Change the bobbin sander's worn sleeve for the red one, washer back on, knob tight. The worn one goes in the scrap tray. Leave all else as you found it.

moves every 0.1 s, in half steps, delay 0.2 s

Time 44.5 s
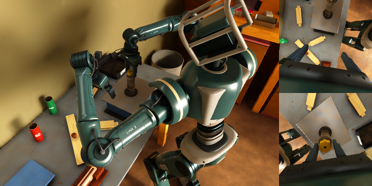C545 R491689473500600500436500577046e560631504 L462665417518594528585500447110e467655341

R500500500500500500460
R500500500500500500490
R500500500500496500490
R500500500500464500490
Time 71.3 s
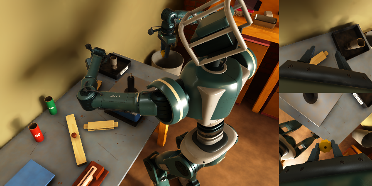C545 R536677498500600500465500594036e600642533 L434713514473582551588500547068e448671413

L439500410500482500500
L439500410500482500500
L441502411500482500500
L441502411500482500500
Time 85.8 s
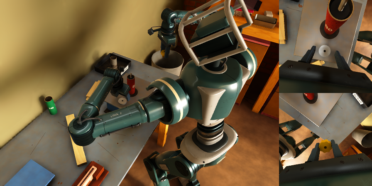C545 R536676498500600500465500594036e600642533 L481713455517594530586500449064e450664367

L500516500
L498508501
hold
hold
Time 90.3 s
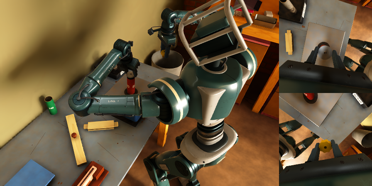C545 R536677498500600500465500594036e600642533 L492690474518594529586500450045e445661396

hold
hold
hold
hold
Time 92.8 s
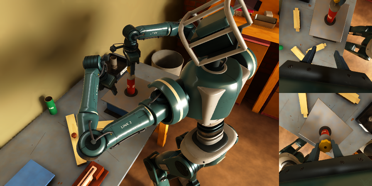C545 R491685473499600500466500594036e558642507 L467681433518594529586499450060e462655347

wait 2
R500502500499502498500
hold
R500504500
R500508500
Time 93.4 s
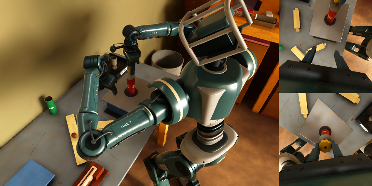C545 R492685473500600500466500594036e558642506 L467681433518594529586499450060e462655347

R500510500
R500508500
R500504500
hold
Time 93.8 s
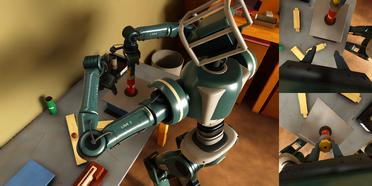C545 R492686473500600500467500594036e558643507 L467681433518594529586499450060e462655347

hold
R500510500
R500518500500506500500
R498514501500544500500
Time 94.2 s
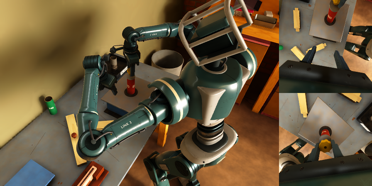C545 R492687473500600500467500594036e558643507 L467681433518594529586499450060e462655347

R499506503500584500500
R499506503500602500500e502486499
R499506503497606499500
R499506503498608501500
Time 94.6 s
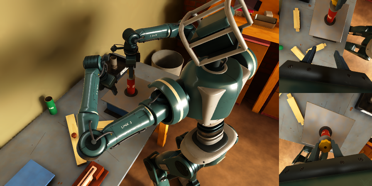C545 R492689473500600500508500600036e558644507 L467681433518594529586499450060e462655347

R499506503498608501500
R499506503497606499500
R499506503497606499500
R499506503498606501500
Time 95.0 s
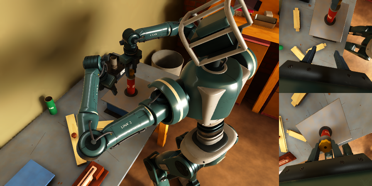C545 R492689473500600500578500563036e558641506 L467681433518594529586499450060e462655347

R499506503498606501500
R499506503498606501500
R499506503498606501500
R499506503498608501500
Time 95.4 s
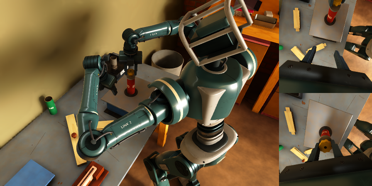C545 R491689473500600500599500488036e558639506 L467681433518594529586499450060e462655347

R501506502498608501500
R501506502498606501500
R501506502498606501500
R501506502498606501500
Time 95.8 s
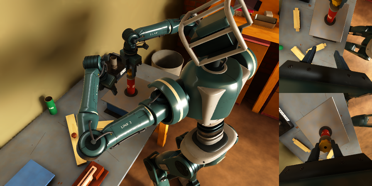C545 R491689473500600500560500420036e559636505 L467681433518594529586499450060e462655347

R501506502498606501500
R501506502498606501500e504478494
R501506502498606501500
R500506500498606501500
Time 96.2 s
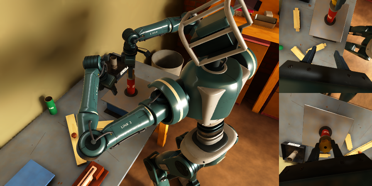C545 R491689473500600500485500401036e559633504 L467681433518594529586499450060e462655347

R500506500498606501500
R500506500498606501500
R500506500498606501500
R500506500498606501500
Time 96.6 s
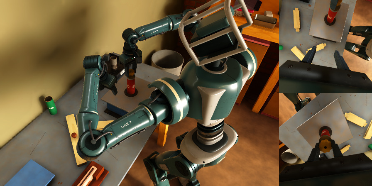C545 R491689473500600500418500442036e560628502 L467681433518594529586499450060e462655347

R500506500498606501500
R499506498498606501500
R499506498498606501500
R499506498498606501500
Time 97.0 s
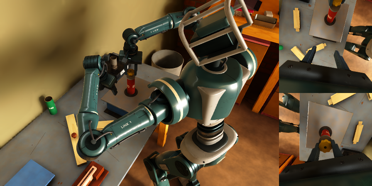C545 R492689473500600500402500518036e561624500 L467681433518594529586499450060e462655347

R499506498498600501500
R497506499498562501500
R497506499498522501500
hold
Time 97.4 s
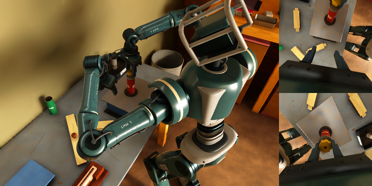C545 R492689473500600500435500576036e561619497 L467681433518594529586499450060e462655347

hold
R497506499498500501510
hold
hold
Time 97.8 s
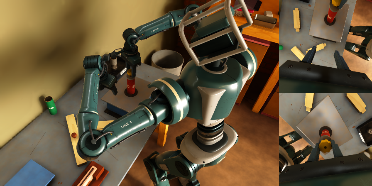C545 R492689473500600500443501582036e561619496 L467681433518594529586499450060e462655347

R500502500
R502500499500492500500
R500500500500456500500
R500500500501416502500
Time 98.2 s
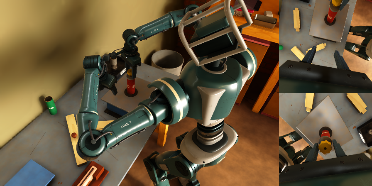C545 R491690473500600499442501582046e561619496 L467681433518594529586499450060e462655347

R500498500501398502500
R500498500500396500500
R500500500500396500500
R500502500500396500500
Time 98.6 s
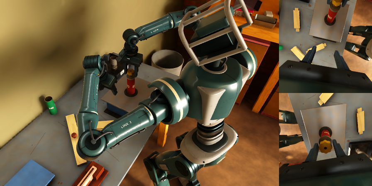C545 R492690473500600499405500532046e561622499 L467681433518594529586499450060e462655347

R500500500501396502500
R500500500501396502500
R500500500500394500500
R500500500500394500500
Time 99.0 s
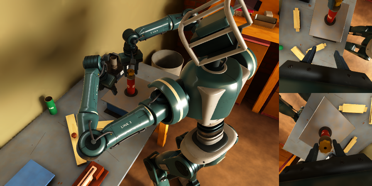C545 R491690473500600499407500464046e560627502 L467681433518594529586499450060e462655347

R500500500501396502500
R500500500501396502500
R500500500500396500500
R500500500500396500500
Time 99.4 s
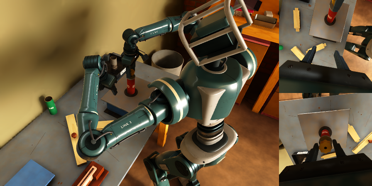C545 R491690473500600499462499408046e560632504 L467681433518594529586499450060e462655347

R500500500501394502500
R500500500501394502500
R500500500500396500500
R500500500500396500500
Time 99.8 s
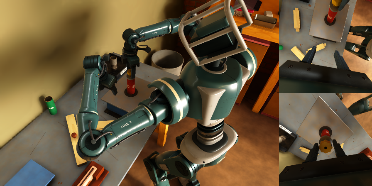C545 R491689473500600499549499413046e559636506 L467681433518594529586499450060e462655347

R500500500500396500500
R500500500501396502500
R499500498501394502500
R502500499500394500500
